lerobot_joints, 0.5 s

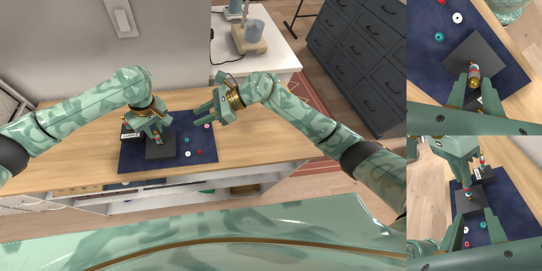R joints 35 32 -44 101 -117 71 -68, 437 -36 179, 7 82 -57, 100 -8 2, 34. L joints 59 27 -71 99 100 -118 139, 429 113 131, 0 1 -100, -57 82 1, 25. Torso joints 449. Base. Camera 101 -9 621, 51 -7 -86, -13 -99 0
{"right_j1.pos": 35.1, "right_j2.pos": 32.3, "right_j3.pos": -44.4, "right_j4.pos": 101.5, "right_j5.pos": -116.7, "right_j6.pos": 71.0, "right_j7.pos": -67.6, "right_grip.pos": 31, "left_j1.pos": 58.7, "left_j2.pos": 27.5, "left_j3.pos": -71.1, "left_j4.pos": 98.6, "left_j5.pos": 100.4, "left_j6.pos": -118.2, "left_j7.pos": 139.1, "left_grip.pos": 22, "t1.pos": 449.4, "forward.pos": 0.0, "left.pos": 0.0, "turn_left.pos": 0.0}

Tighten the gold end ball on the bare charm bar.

{"right_j1.pos": 35.1, "right_j2.pos": 32.3, "right_j3.pos": -44.4, "right_j4.pos": 101.4, "right_j5.pos": -116.7, "right_j6.pos": 71.0, "right_j7.pos": -67.6, "right_grip.pos": 31, "left_j1.pos": 58.7, "left_j2.pos": 27.4, "left_j3.pos": -71.0, "left_j4.pos": 98.6, "left_j5.pos": 100.5, "left_j6.pos": -118.4, "left_j7.pos": 136.7, "left_grip.pos": 0, "t1.pos": 449.3, "forward.pos": -0.1, "left.pos": 0.2, "turn_left.pos": 0.0}
